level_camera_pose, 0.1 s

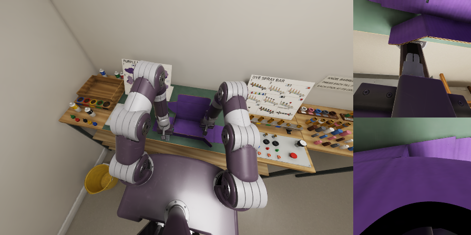R 211 818 411, 1 100 9, 99 0 -16, 7. L -60 753 306, 9 97 -22, 98 -13 -17, 0. Base. Camera 1686, 0 85 53, 100 0 0
R553705353501600509599500484007 L485688327509597478598487483000 B500500500

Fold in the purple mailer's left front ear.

R553707353501600509599500485006 L483699329508597477598488484005
